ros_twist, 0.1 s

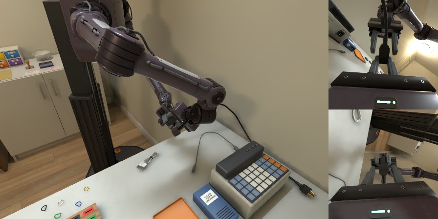R 367 -272 139, -43 67 -61, -65 23 72, 46. L 342 -271 117, 5 -93 35, -65 24 72, 22. Camera 351 -916 617, -3 83 -55, 100 2 -2

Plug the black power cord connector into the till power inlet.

right_twist: {linear: {x: -0.001, y: 0.006, z: 0.003}, angular: {x: -0.15, y: -0.05, z: -0.09}}
right_gripper: {position: 0.046}
left_twist: {linear: {x: 0.004, y: -0.001, z: -0.002}, angular: {x: 0.09, y: 0.06, z: 0.08}}
left_gripper: {position: 0.000}
